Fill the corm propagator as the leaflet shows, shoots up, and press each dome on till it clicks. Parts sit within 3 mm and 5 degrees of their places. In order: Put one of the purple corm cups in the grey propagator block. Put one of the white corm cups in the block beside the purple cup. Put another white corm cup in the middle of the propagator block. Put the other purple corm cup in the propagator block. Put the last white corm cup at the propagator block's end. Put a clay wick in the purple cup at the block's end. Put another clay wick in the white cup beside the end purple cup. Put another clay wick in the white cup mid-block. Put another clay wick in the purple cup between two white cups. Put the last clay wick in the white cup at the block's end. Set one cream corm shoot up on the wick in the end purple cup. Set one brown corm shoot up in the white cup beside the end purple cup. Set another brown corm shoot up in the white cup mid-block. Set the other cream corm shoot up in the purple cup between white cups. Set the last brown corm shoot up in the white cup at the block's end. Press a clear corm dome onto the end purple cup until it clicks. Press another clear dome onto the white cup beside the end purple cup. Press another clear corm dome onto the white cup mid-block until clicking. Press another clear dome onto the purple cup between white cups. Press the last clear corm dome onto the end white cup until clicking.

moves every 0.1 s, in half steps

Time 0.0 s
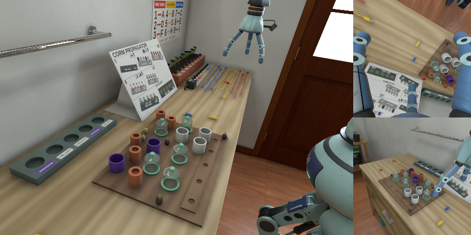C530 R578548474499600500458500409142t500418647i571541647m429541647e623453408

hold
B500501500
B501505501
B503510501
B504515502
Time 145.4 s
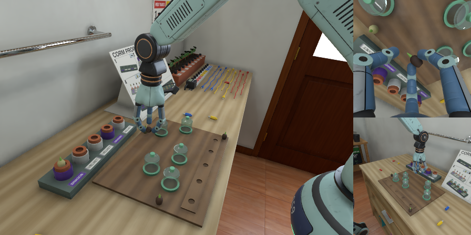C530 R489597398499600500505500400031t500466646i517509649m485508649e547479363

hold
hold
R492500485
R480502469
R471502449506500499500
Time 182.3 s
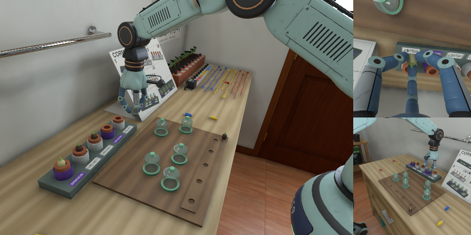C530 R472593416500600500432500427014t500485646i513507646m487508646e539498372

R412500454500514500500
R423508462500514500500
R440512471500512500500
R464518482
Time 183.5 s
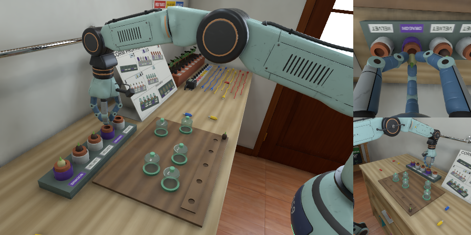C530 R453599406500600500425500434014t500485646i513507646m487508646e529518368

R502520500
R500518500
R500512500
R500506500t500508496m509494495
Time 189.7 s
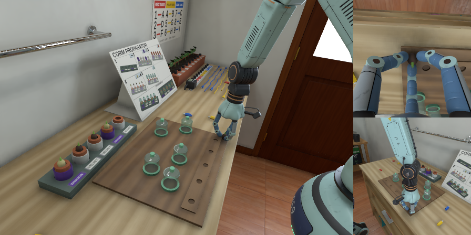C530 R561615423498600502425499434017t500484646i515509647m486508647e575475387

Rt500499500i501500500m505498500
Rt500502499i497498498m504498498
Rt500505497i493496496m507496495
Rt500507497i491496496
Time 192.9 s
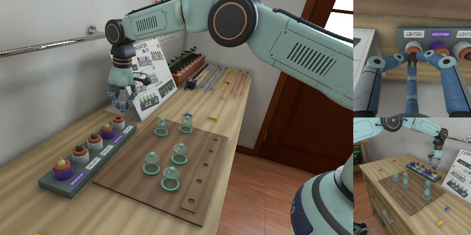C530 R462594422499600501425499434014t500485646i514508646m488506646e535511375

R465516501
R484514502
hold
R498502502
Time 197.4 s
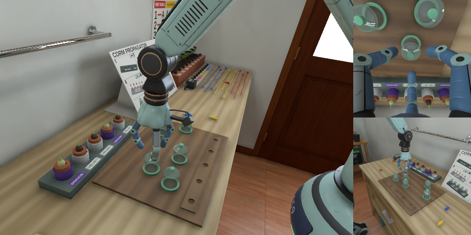C530 R495598372500600500425500434055t500464646i531518646m469518646e549472351

R500500502
R500504502
R500516502
R499528504
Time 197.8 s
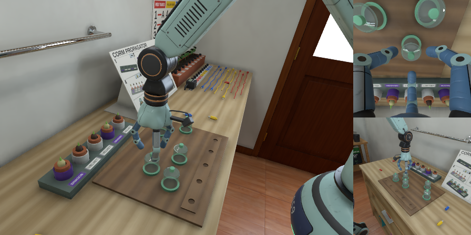C530 R495600372500600500425500434055t500464646i531518646m469518646e549472352

R499536504
R500538502
R500530500
R500522500
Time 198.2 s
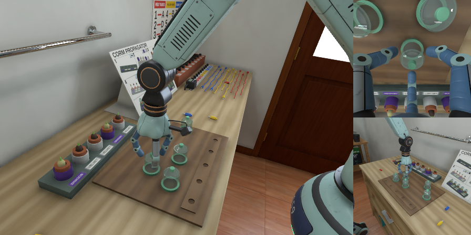C530 R495606373500600500425500434055t500464646i531518646m469518646e545477353

R500512500
hold
hold
Rt500505500i496498500m504498500
hold
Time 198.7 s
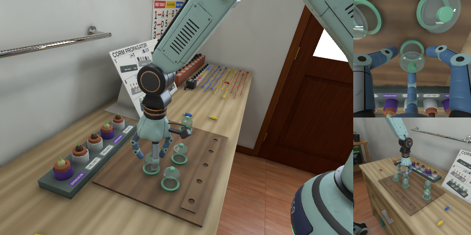C530 R495609373500600500425500434054t500465646i530518646m469517646e544478354

Ri496498500
Rt500505500i496498500m504498500
Ri496498500
Rt500504500i496498500m504498500
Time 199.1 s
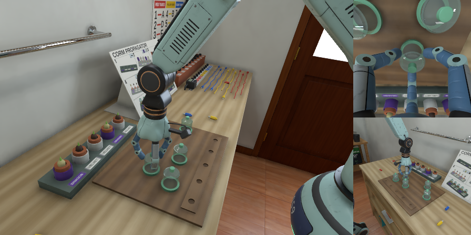C530 R495608373500600500425500434043t500472647i525515647m474515646e544478354

Rt500501500i499499500m501500500
Rt500507498i492495497m508495497
Rt500513495i484491493m516491493
Rt500516493i480488490m520488490
R500496500m519489491
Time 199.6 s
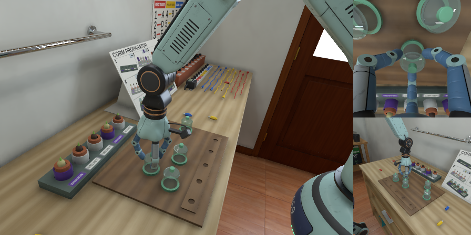C530 R495609373500600500425500434039t500473646i524514646m475514646e544478354

R500480500
R500460500
R500434500
R498412500
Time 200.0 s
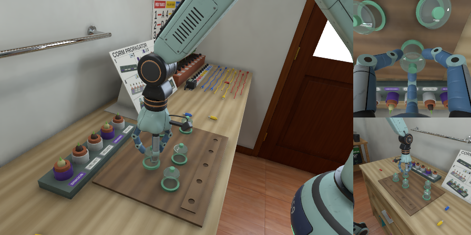C530 R495603373500600500425500434039t500474646i524514646m476514645e548473352

R490414499
R479430495
R447450488
R418464480
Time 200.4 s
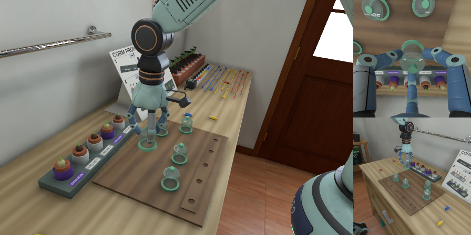C530 R489584372500600500425500434039t500474646i524514646m476514645e553468349

R401480473
R393492472
R393500474
R389500473
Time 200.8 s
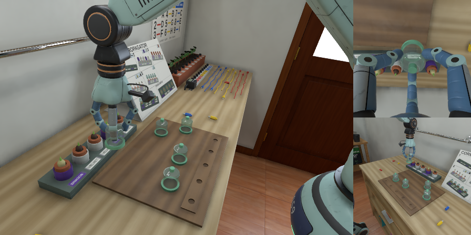C530 R467581366501600500425500434039t500474646i524514646m476514645e541479347

R389502471
R393504472
R403508475
R420512482
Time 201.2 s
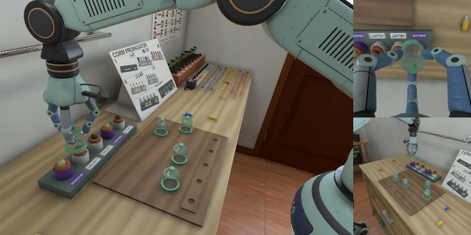C530 R444582360501600500425501434039t500474646i524514646m476514645e527501344

R447516488
R473520494
R488512498
R496504499
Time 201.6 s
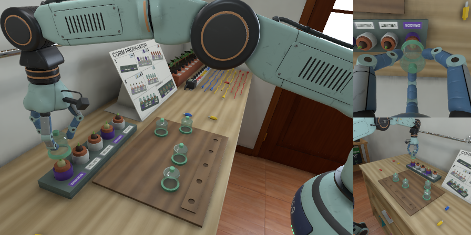C530 R437585358500600500425500434039t500474646i524514646m476514645e522515343

hold
hold
R500514500
R500530500
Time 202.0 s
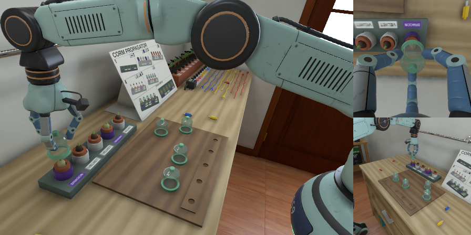C530 R437586358500600500425500434039t500474646i524514646m476514645e522515343

R502540500
R500540500
R500536500
R500532500
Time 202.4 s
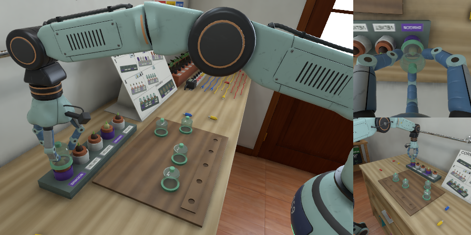C530 R437595358500600500425500434039t500474646i524514646m476514645e521518344

R500524500
R500520500
R500518500
R500518500
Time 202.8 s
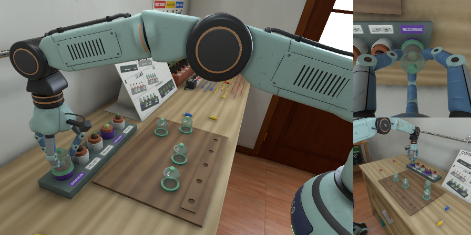C530 R437599358500600500425500434039t500474646i524514646m475514645e521519344

R500522500i480490491
R500526500
R500526500i481489492
hold
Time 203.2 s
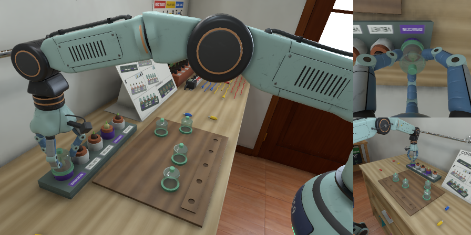C530 R437600358499600500425499434039t500474645i524514645m475514645e521520344

hold
R500516500t500507498i490494497m510495497
R500510500t500501500i499500500m500500501
R500506500t500498500i502501500m498501500
R500500500t500496500i503502500m497502500
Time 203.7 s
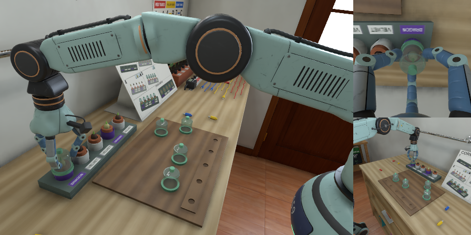C530 R437600358500600500425500434043t500472646i526515645m473515646e521520344

R500480500t500496500i503502500m497502500
R502460502
R512450512t500497500i503502500
R526448526t500497501i503501501m498501501
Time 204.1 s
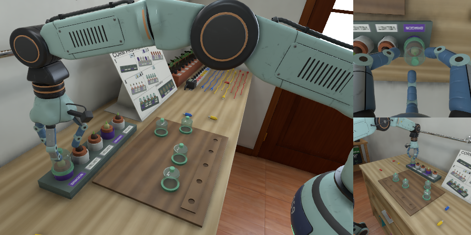C530 R439592360500600500425500434050t500467646i529517646m471516646e522515344

R547456550t500497501i502501501m498501501
R563472568i502501501
R573484578t500498500m499501500
R577494580
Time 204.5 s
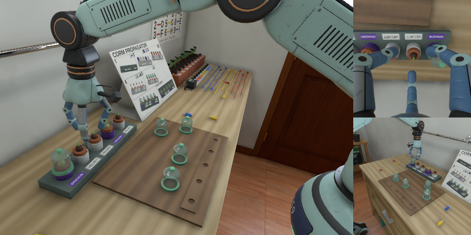C530 R452586375499600500425499434055t500465646i531518647m469517646e530497351

R575498578
R575500580
R577498582
R575500580
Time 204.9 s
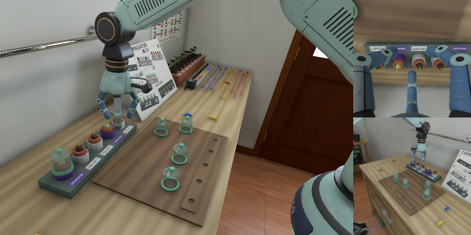C530 R469586392499600500425499434056t500464646i531518647m469518646e539487359

R575500580
R577500580
R575500578
R577504580
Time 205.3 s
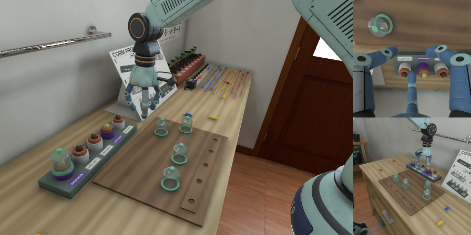C530 R486586409499600500425499434056t500464646i531518647m469518646e547481366

R571512578
R566522571
R549536552
R531548533
